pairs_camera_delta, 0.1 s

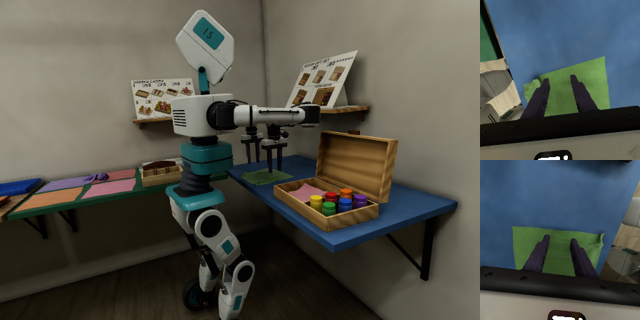R 186 50 1308, 6 97 25, -91 16 -39, 44. L 83 8 1505, 8 97 21, 93 -15 35, 45. Base. Camera 1234, -8 -97 -23

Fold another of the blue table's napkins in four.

R: position x=+0 y=+16 z=+6 rotation rx=+0.8 ry=-2.2 rz=+0.1 | L: position x=+1 y=+16 z=+0 rotation rx=-1.2 ry=-3.2 rz=-1.4 | base forward=+0 left=+0 turn_left=+0.0
